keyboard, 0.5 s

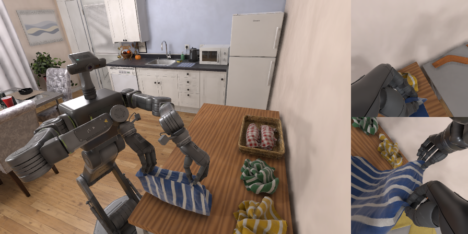R -153 521 565, -10 97 -23, 92 0 -39, 1, tips 16 54 121, 20 70 125, 4 70 125, -13 64 122, -28 66 109. L 42 521 482, -8 97 -24, -92 2 39, 1, tips 15 -28 124, 21 -44 124, 5 -43 123, -12 -47 122, -28 -49 109. Base. Camera 1674, -3 48 88, 100 6 0

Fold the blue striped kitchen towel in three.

R> d27 f8 w63 i4 l2 x1 L> d27 f8 w64 i4 l2 x1
